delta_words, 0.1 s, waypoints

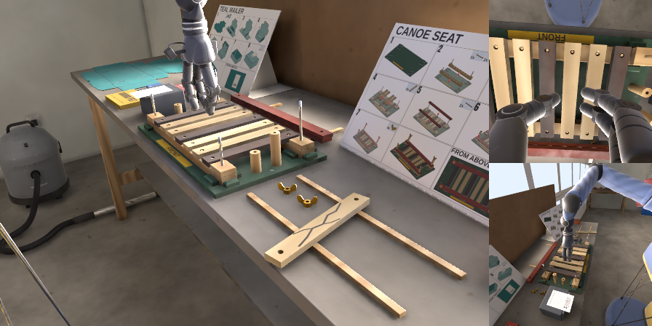R -130 330 1052, 0 100 0, -51 0 86, 36, tips 0 -30 176, 15 28 178, -15 29 178. Base. Camera 1244, -3 43 90, 100 8 0

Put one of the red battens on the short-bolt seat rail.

R up 3 tipaway 0 close 1t500500500i500499500m500500500 B500500500
